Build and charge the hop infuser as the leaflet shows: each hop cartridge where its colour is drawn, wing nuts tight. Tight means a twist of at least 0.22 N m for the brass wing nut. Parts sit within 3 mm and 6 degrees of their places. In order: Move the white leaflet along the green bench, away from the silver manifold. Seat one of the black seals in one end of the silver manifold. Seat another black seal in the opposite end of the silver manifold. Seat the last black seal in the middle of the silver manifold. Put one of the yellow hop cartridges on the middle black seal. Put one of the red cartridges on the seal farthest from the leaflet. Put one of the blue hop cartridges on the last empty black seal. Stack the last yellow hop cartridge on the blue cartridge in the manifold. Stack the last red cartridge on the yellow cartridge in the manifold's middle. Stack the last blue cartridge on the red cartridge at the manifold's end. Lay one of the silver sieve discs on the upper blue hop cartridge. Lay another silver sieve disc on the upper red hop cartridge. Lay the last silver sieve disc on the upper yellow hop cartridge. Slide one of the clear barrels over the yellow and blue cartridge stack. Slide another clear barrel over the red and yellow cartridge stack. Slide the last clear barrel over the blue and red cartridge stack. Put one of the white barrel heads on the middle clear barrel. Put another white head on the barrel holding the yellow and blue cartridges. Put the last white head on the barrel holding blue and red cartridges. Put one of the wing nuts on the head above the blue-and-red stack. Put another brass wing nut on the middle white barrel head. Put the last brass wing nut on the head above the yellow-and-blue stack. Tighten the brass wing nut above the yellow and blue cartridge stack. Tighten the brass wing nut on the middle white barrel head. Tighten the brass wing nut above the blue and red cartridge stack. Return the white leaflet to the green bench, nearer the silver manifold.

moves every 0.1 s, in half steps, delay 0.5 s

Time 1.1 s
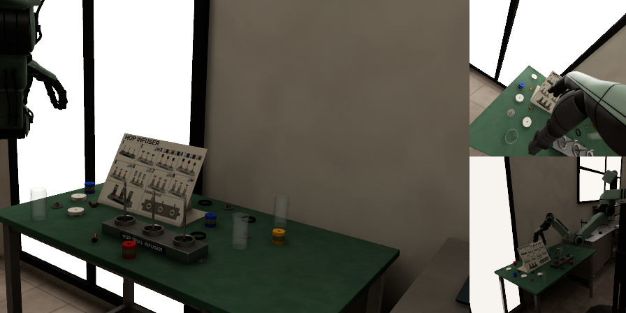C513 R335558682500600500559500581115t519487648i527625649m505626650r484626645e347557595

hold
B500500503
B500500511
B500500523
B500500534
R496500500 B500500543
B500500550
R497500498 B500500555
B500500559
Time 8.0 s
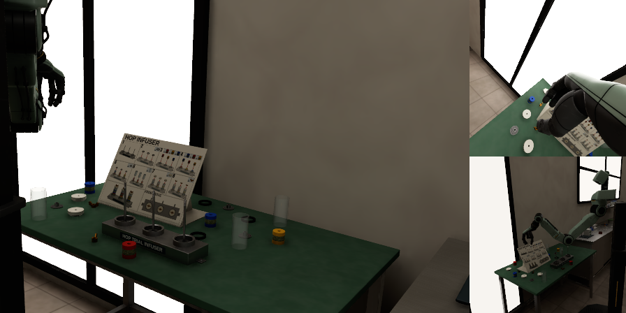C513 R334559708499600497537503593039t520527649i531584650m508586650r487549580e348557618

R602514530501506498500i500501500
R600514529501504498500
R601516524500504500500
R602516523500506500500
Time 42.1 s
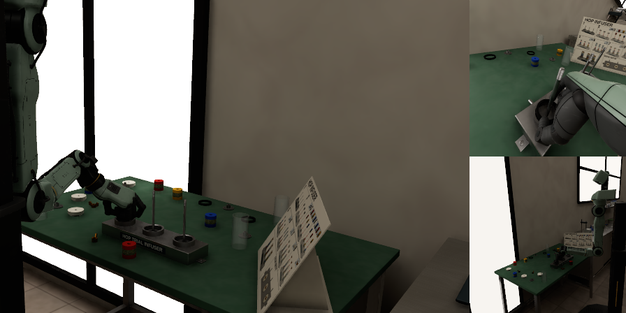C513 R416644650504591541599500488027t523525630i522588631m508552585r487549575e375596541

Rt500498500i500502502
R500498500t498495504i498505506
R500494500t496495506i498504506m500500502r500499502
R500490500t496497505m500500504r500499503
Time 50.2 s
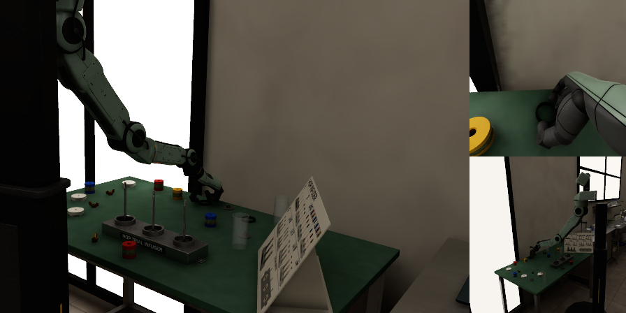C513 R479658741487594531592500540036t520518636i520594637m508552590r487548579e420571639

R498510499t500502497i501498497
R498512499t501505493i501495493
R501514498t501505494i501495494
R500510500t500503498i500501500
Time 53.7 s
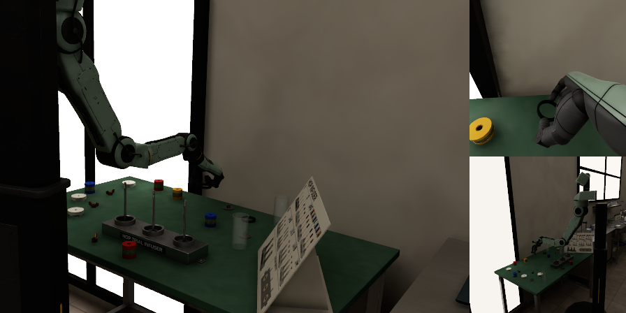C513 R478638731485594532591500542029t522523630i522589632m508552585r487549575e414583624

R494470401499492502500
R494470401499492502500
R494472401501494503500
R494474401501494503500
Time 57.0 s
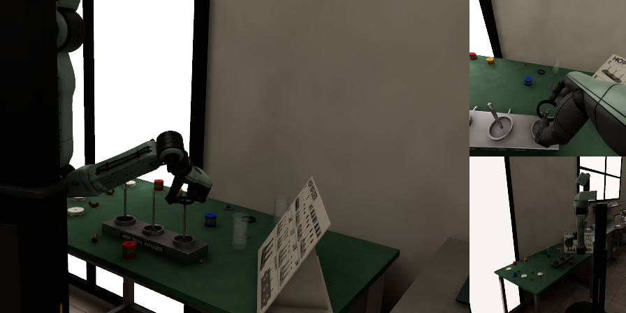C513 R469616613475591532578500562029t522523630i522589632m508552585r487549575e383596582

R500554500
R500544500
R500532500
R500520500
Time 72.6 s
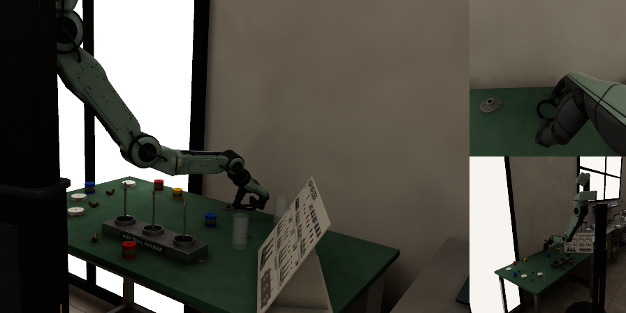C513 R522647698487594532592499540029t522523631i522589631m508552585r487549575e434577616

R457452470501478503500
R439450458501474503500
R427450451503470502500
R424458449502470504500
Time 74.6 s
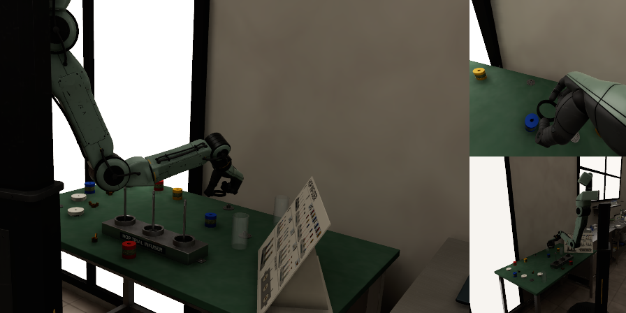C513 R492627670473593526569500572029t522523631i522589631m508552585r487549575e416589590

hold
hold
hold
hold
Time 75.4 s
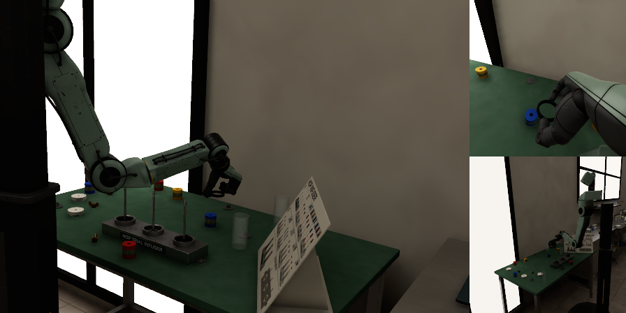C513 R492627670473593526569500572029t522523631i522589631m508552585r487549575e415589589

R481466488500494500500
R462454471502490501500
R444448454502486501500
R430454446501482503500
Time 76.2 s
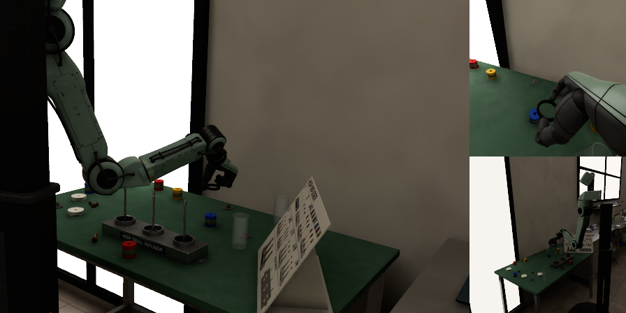C513 R486619666471592525565499576028t522523631i522589631m508552585r487549575e414590588

R418484435499480502500t499500499
R418490435498480503500
R423502441500482504500
R433512450500484504500
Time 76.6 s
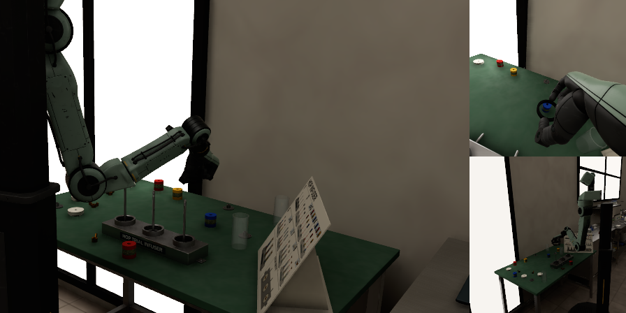C513 R469610653468592522555499583028t522523631i522589631m508552585r487549575e404594581

R452520464500488504500i500500499
R478524483
R492520495499496502500
Rt500501498i500498499
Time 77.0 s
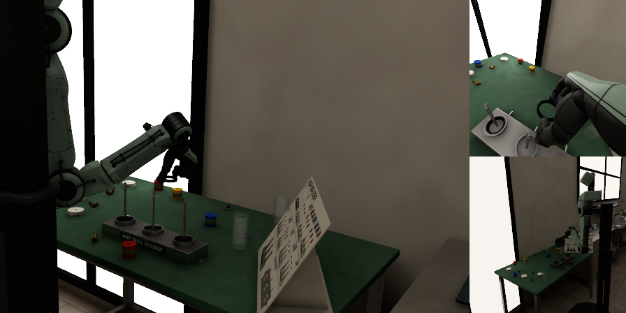C513 R451607639465592518543499590029t522523630i522589631m508552585r487549575e392596575

hold
R500500500499500502500
Rt500501500i500499500
Ri500499500
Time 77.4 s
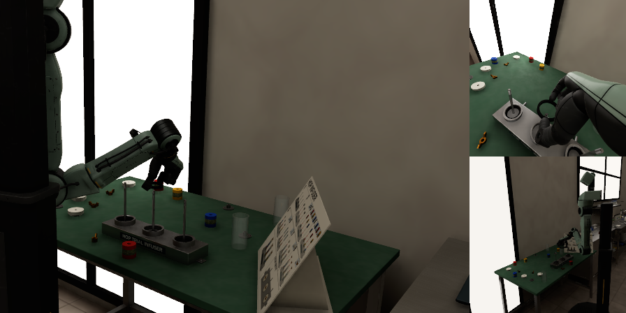C513 R442611632463591516537499593029t522523630i522589631m508552585r487549575e382596571

Rt500501500
Rt500501500i500498500
hold
R501504498
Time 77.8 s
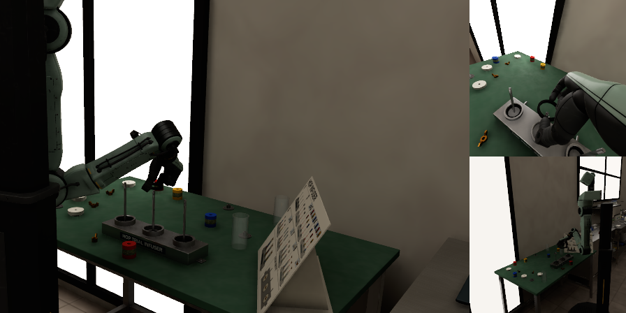C513 R442612632462591515537500593027t522524628i522588630m508552585r487549575e382596571

R501512498t500502500
R500520500i500498500
R500526500t501502500
R500536500
R498548499
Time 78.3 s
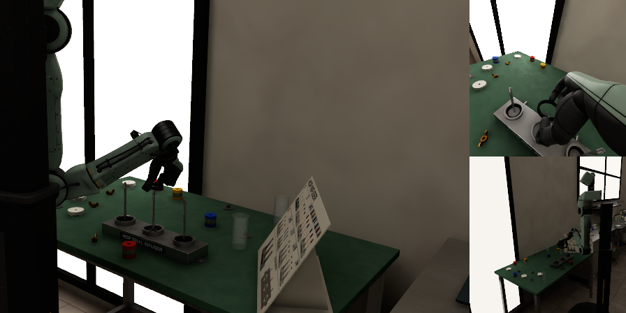C513 R442612632462591515537500593026t522525629i522587630m508552585r487549575e382596571

R498556499499500497500i500498499
R500560500
R500562500
R500562500
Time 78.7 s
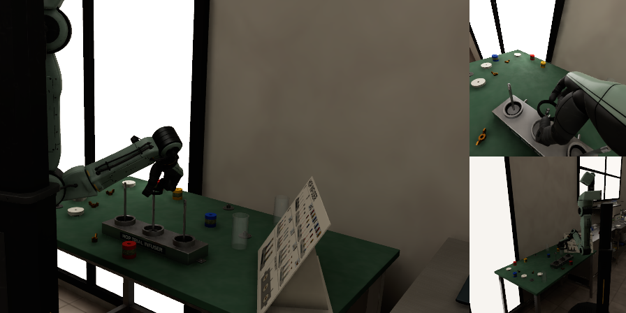C513 R442617632462591515537500593025t522525629i522587631m508552585r487549575e380596571

R500556500
R500548500
R500536500
R500524500
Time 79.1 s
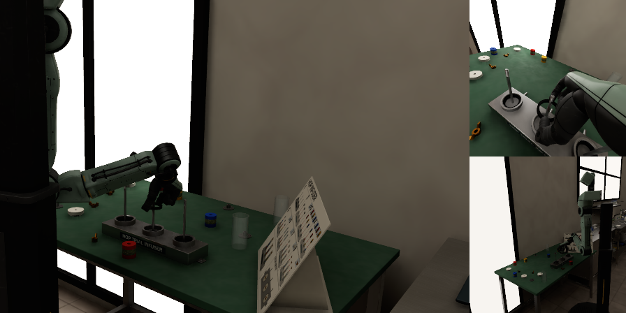C513 R442632632462591515536500593026t522525629i522588631m508552585r487549575e376596570

R500512500
hold
hold
R499502497t499502499
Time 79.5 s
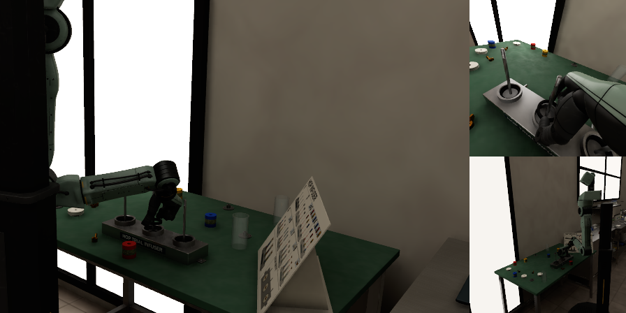C513 R442642632462591515536500593026t523525629i522588631m508552585r487549575e375596569

R498504496t499501500i500498500
R498502496t501500500i500500501
Rt501500500i500501501
Rt500499500i499501502
Ri499501503
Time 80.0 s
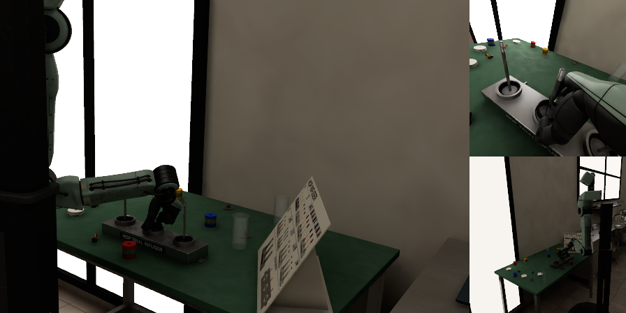C513 R442644632463592515537500593027t523525629i522589631m508552585r487549575e375596569

R500496500t499497502i499502504m500500501r500500501
R500494500t497496505i499504506m500500503r500499503
R500490500i499503502m500500504r500499503
R500486500t499498503i500501500r500500503
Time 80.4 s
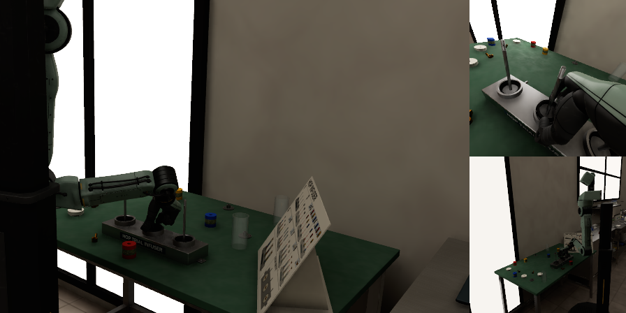C513 R442645631463592515537500593028t523524629i522590632m508552585r487549575e374596569

R500488500t500499502m500500502r500500502
R500492500t499499501
Rt500499501
hold
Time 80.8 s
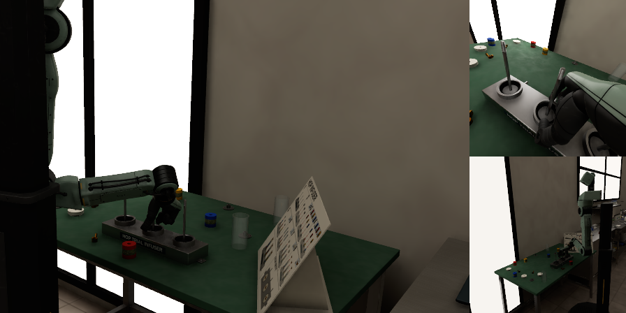C513 R442644631463592515537500593032t522521632i521592637m508552586r487549576e374596569

Rt501500500
hold
hold
R500488500
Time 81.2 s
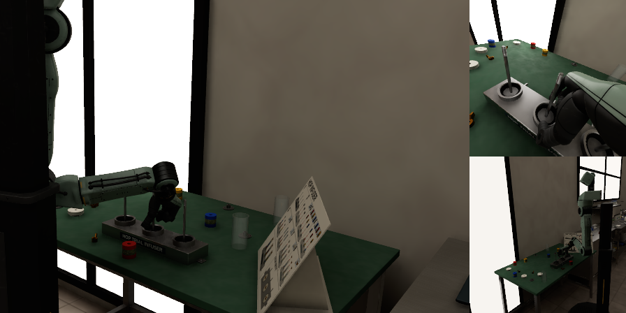C513 R442641631463592515537500593035t520519635i521593637m508552589r487548579e374596569

R500472500
R500450500
R500428500
R500412500
R501406506
R502414523501506503500
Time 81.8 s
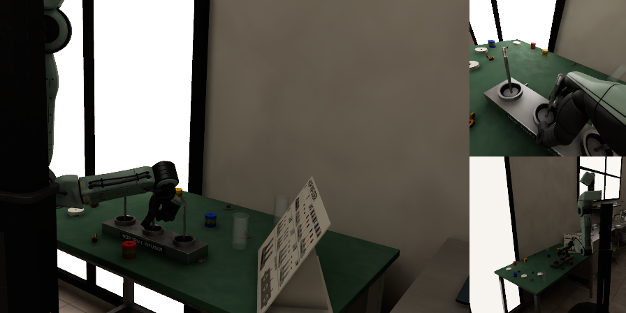C513 R442639631463592515537500593035t521519635i521593637m508552589r487548579e374596569

R502428542501512503500
R502446568500514500500
R503464588500516500500
R506478599502518501500
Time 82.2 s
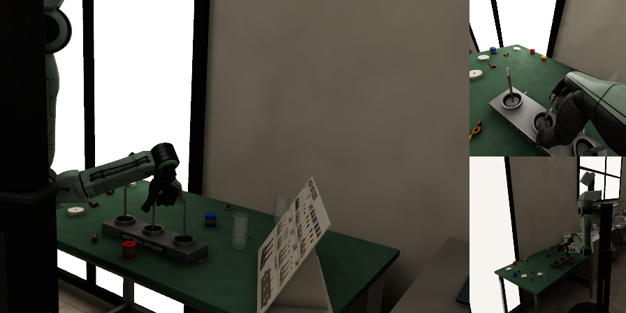C513 R442623631463592515537500593035t521519635i521593637m508552589r487548579e378596570

R505490600502518501500
R503496602501518498500
R505500603501518498500
R505506600503518499500
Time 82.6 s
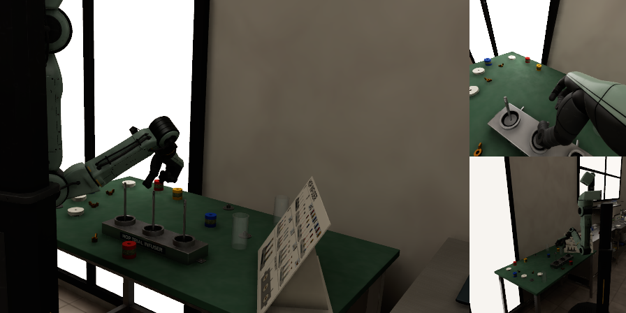C513 R442609640464592517544500590035t521519635i521593637m508552589r487548579e383596571

R505510600504518498500
R505514600502518497500
R505516600501518498500
R505522600501518498500
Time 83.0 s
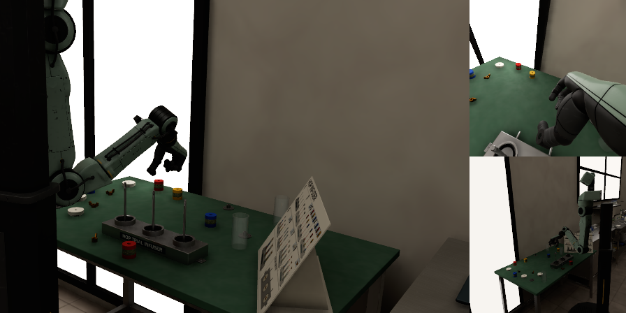C513 R444606665467592521557501582035t521519635i521593637m508552589r487548579e392595579

R504526598501518498500
R505530596501518498500
R504534593501518498500
R502540582502516497500
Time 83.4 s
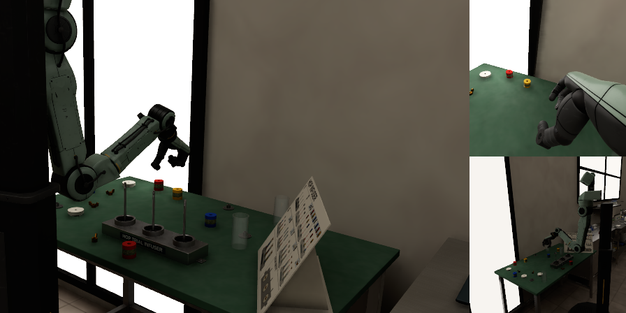C513 R445608685470592525566501575035t521519635i521593637m508552589r487548579e395594586

R503544566502514497500
R503540540501512498500
R502530515
R500516504
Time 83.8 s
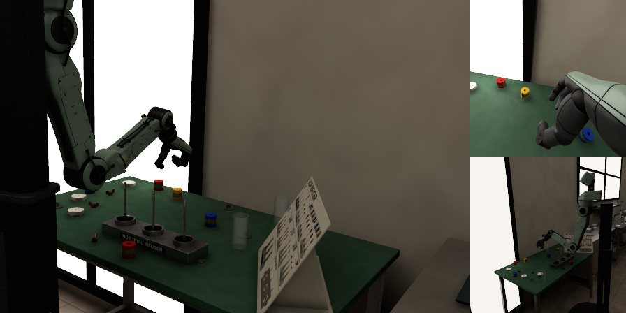C513 R446614710474592529576501565035t521519635i521593637m508552589r487548579e400590602

R500506500501502498500
hold
hold
hold
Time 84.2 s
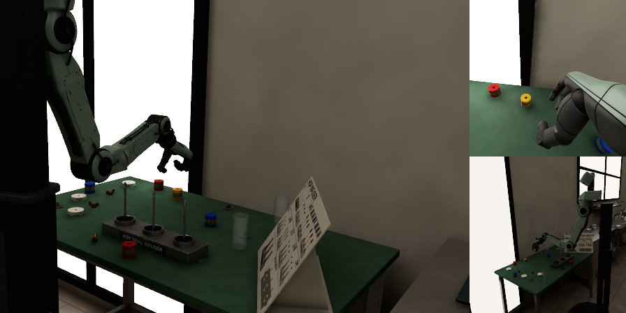C513 R447622722477592531581501558035t521519635i521593637m508552589r487548579e401588607

Rt500497503i500504504m500500505
Rt502488510i503515512m499503525
Rt501479512i505524512m498528549
Rt496475508i506522507m500564552
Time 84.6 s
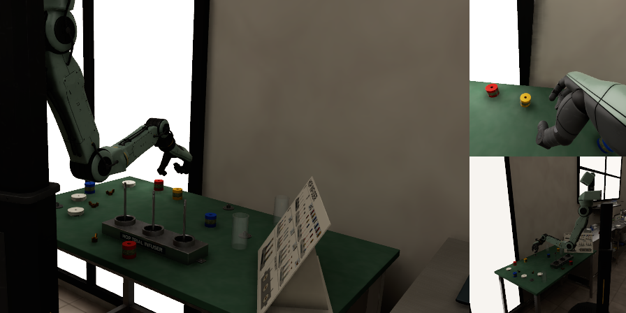C513 R447624722478592532582500557035t521519635i521593637m508552589r487548579e400588607

Rt498482503i507514501m501562533
Rt501490500i506506500m502545510
Rt501496500i504504500m501520501
hold
hold
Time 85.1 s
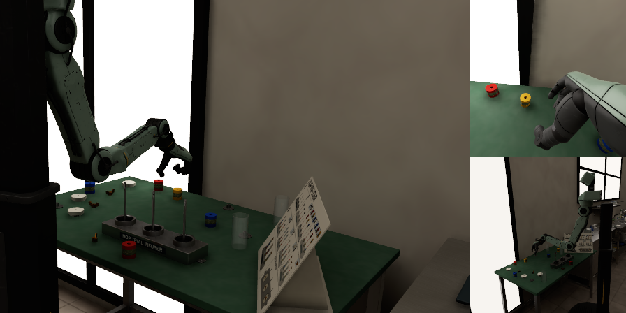C513 R447624722478592532582500557057t522507645i523610648m507556617r487548579e400588607

R501502513500502500500t499502501i500498501m500497500
R501504529500504500500t499505501i500495500m500493499
R502512553500508500500t500509501i500492500m500490499
R503520573500512500500t500511501i500491500m500489500
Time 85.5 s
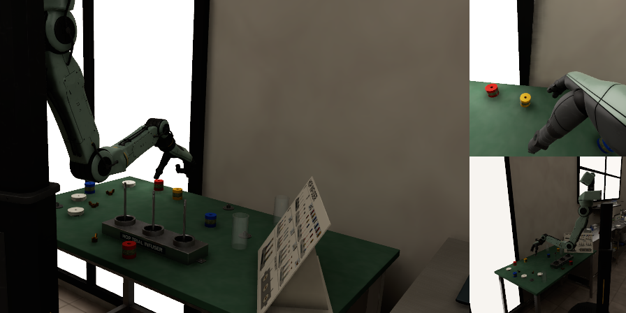C513 R447624722478592532582500557115t521488648i531625649m508622650r487548579e400588607

R503522580498514499500t500509500i500491500m500489500
R504526576498514499500t500506500i500490500m500489500
R502528568501512498500t500504498i500490500m500495500
R500534552501510498500t500503498i500496500m500495500
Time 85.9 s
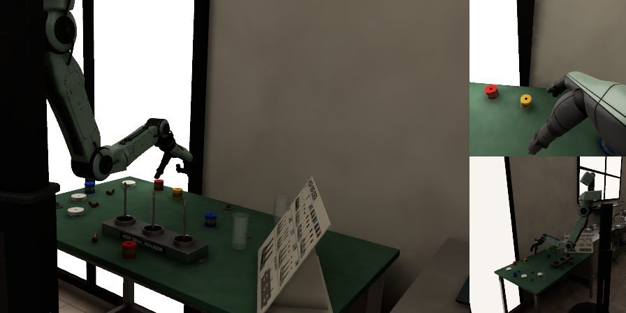C513 R447625727479592532584500555111t519490648i531620650m508621650r487548579e401586612

R502538542501510498500t500506500i500496500m500496501
R501538532501510498500t500505500i500498500m500496500
R499534516t500501500i501500500m501500500
R500526504t500508500i500496500m500496499r500500499
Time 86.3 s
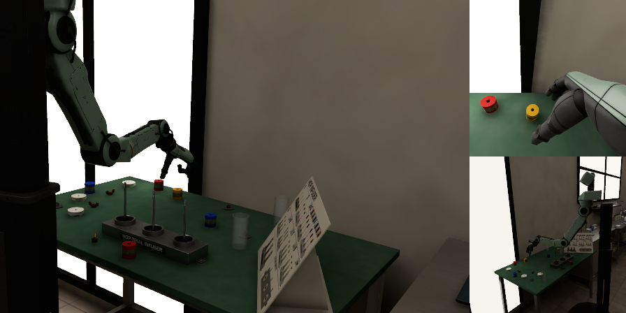C513 R448630742481593533588501547088t520502650i531609650m508608649r487548579e403579625

Rt500502500i500499500m501500500r500500501
Rt500505500i499497500m500497500r500500499
Rt500499500i500502500m500502501r500500501
R500502500m500501500
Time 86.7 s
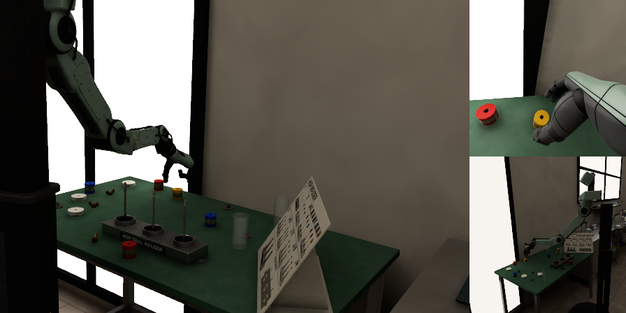C513 R449638752484593534591501541077t520507649i531603650m508603650r487548579e405570636

Rt500498500
hold
hold
R501512498t500503500i500498500m500497500
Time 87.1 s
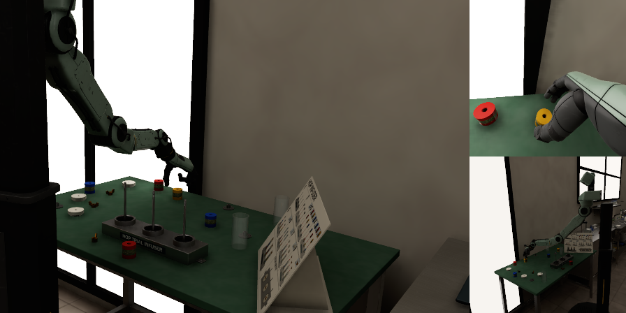C513 R449641753485593534592500540071t520511649i531601650m508601650r487548580e405569638

R501526498t500507500i500494500m500494500
R500532500500502500500t500510500i500491500m500491500
R500532500t500511500i500489500m500489500
R500522500t500510500i500489500m500489500
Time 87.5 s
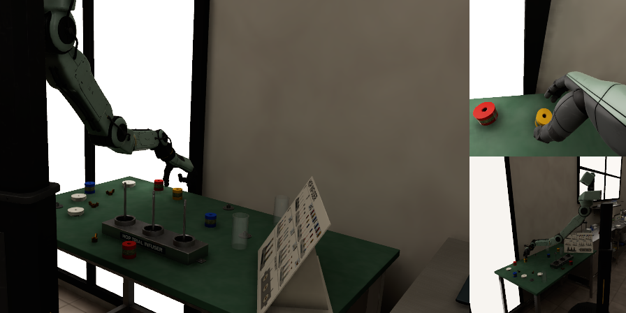C513 R449641753485593534592500540073t520510649i531602650m508602650r487548580e405569638

R498512499t500510500i500489500m500489500
R498504499t500509500i500489500m500489500
R500502500t500509500i500494500m500495500
Rt500498500i500494500m500501500
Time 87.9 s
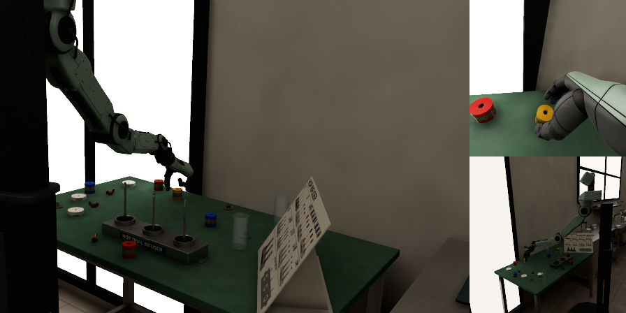C513 R449647752485593534592500540058t520518649i531595650m508595650r487548580e406567639

Rt500506498i500497499m500497498r500500499
Rt501513496i499494498m499493497r500500496
R500498500t501514497i499496498
R500490500i499495499m500494499r500500496
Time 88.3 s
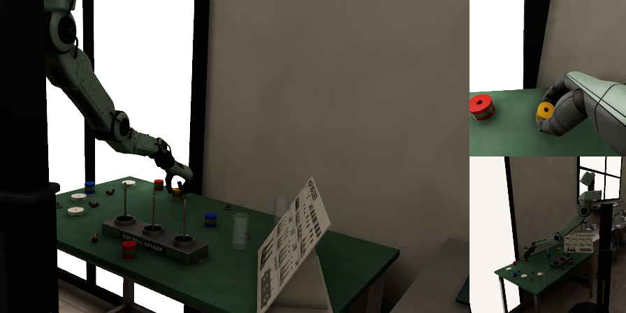C513 R448649752485593535592500539036t520527649i531582650m508583650r487548580e406565641

R500480500i499494499r500500497
R500466500r500500497
R500454500m500493498r500500497
R500450500t501513498r500501497
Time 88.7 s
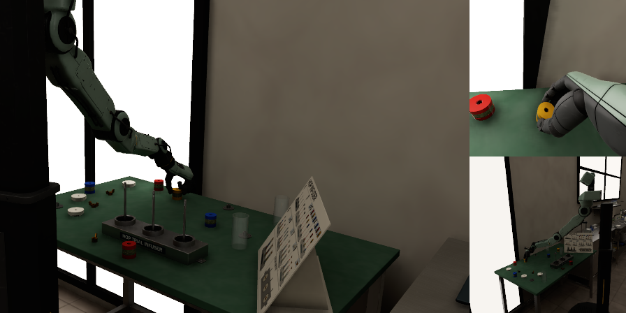C513 R449650752485593534592500539034t520528648i531581650m508582649r487548578e406565642

R498458499t501515497i499493498m499492497r500501497
R500476500t501517496i499492498m499491497r500501497
Rt501515496i499493498m499492497r500501497
R500500500t501512497i499494498m500494498
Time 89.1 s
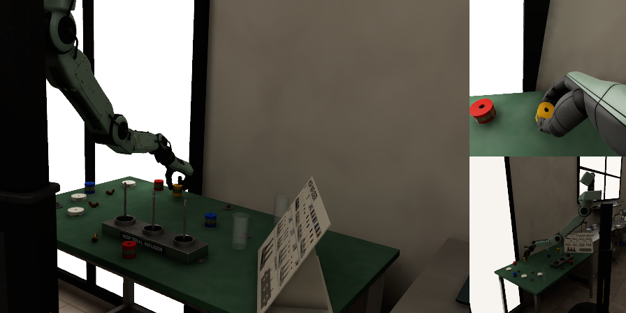C513 R449642753485593535592500539034t520528648i531581650m509582650r487548573e405569638

Ri499494499r500501498
Rr500502499
R502492494500502500500
R503482485500504500500
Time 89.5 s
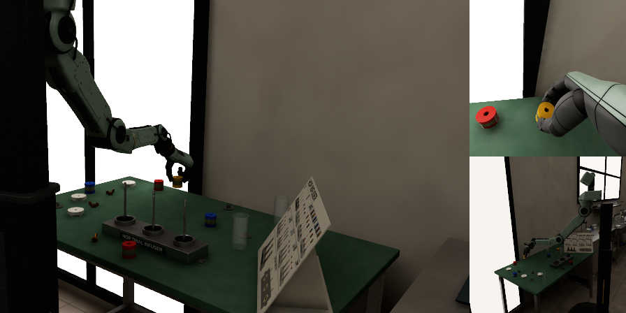C513 R449637752485593534592500539034t520529648i531581650m508582650r487550570e404570636

R503470469500508500500
R506462454500510500500t500513497
R508460446500512500500t500515497i499493498m500493498
R508462446498512499500t501517497i499492498m500492498
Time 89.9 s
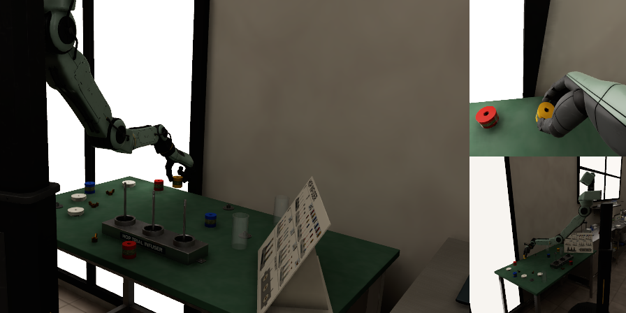C513 R449636752485593534592500539034t520528648i530581650m508582650r487551567e404570636

R507474459498508499500t501518496m500491497
R503486476500506500500
R501494491
R499498497t501512498i500495499m500494498
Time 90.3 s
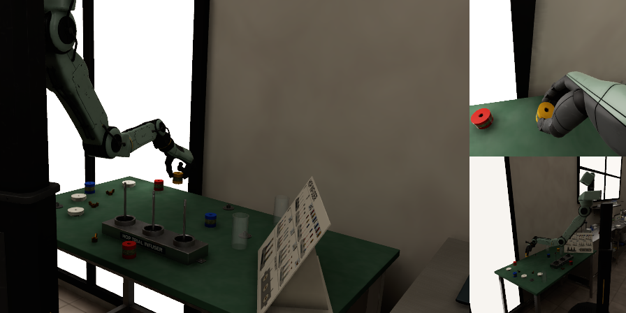C513 R450628743488593536595500532034t519528648i530581650m508582650r487552567e402578627

hold
hold
hold
B494500500
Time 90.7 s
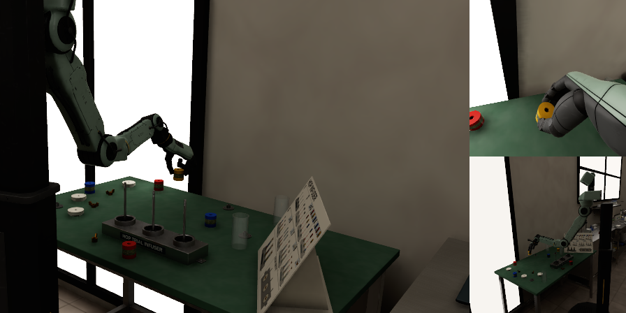C513 R451624737490593537596499527034t519528648i531581650m508582650r487552567e401581623

B484500500
B472500500
R497492493500500500500 B462500499
B455500499
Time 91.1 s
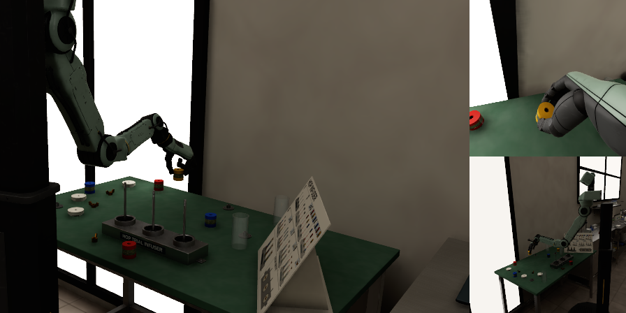C513 R451624736490593536596499527034t519528649i531581650m509582650r487552567e401581622

B449500499
B445500499
B444500499
B446500500
